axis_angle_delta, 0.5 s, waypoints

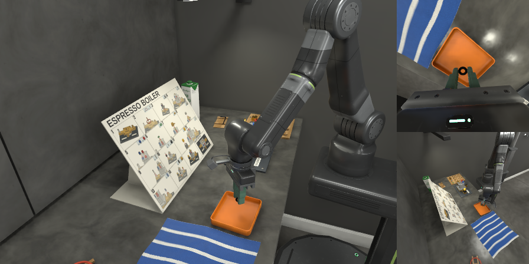R 338 370 76, 0 0 -100, 74 -67 0, 22. Base. Camera 86 998 664, 47 -75 -46, -86 -51 -4

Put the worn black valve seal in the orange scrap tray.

position: 0.6 0.2 -5.8; rotation: 0.56 -0.23 -0.80 0.5; gripper: 3.2
base: 0.0 0.0 0.0
